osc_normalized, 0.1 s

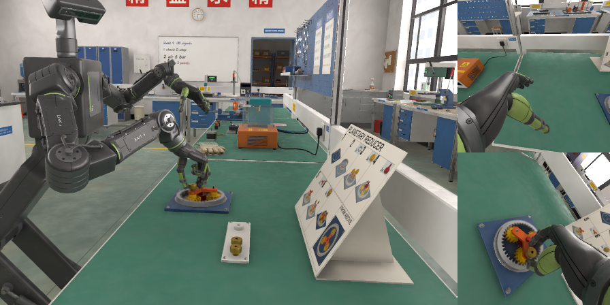R 421 -201 70, 0 0 -100, 91 42 0, 28, tips 15 25 123, 24 68 125, 6 68 125, -9 40 58, -22 40 53. L 437 272 254, 12 -53 -84, -98 -21 -1, 96, tips 15 12 123, 21 -106 124, 4 -106 125, -13 -107 122, -28 -104 102. Base. Camera 399 -1332 399, 11 97 -20, 99 -11 2

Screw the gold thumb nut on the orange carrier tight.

[0.003, -0.003, 0.002, -0.006, -0.003, 0.289, 0.40, 0.000, -0.006, -0.001, 0.000, 0.000, 0.000, 0.000, 0.007, 0.000, -0.006, 0.006, 0.019, 0.000, 0.000, 0.000, 0.000, 0.000, 0.000, 0.000, 0.000, 0.000, -1.00, 0.000, 0.000, 0.000, 0.000, 0.000, 0.000, 0.000, 0.000, 0.000, 0.000, 0.000, 0.000, 0.000, 0.000, 0.000, 0.000, 0.000, 0.000]
